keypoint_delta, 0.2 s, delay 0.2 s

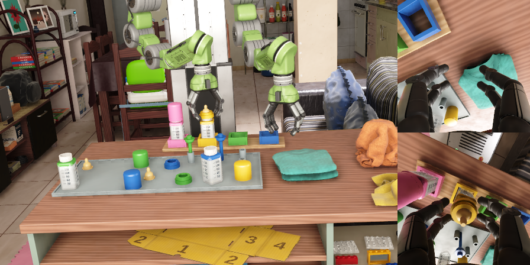R -11 472 1716, 0 100 0, 95 0 32, 52, tips 18 -34 147, 18 34 147, -18 34 147, -18 -33 146. L 238 494 1541, 0 100 0, 85 0 -53, 57, tips 18 37 147, 18 -36 147, -18 -36 147, -18 36 147. Base. Camera 594, -2 30 95, 100 8 0

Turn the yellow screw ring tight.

R501499500541500459455501539t500500500i500500500m500500500r500500500 L500500500504500498496500502t500500500i500500500m500500500r500500500 B500500500
